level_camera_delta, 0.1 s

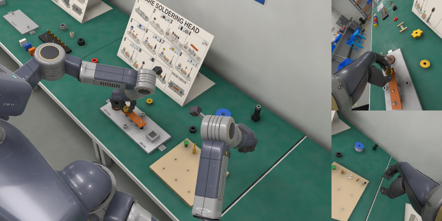R 194 905 652, 0 100 0, 74 0 67, 30, tips 15 24 124, 24 69 125, 6 69 125, -10 40 66, -22 39 59. L -151 1040 947, 0 100 0, 81 0 -59, 17, tips 16 -31 124, 24 -63 125, 6 -62 124, -9 -40 62, -21 -40 56. Base. Camera 1097, 0 74 67, 100 0 0

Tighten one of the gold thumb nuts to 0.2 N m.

R499500500500500500501t499500500i500501500m500501500r500500500l500500500 L500499501500551500485t503469487i497516494m499514493r500500497l500500498 B500500500
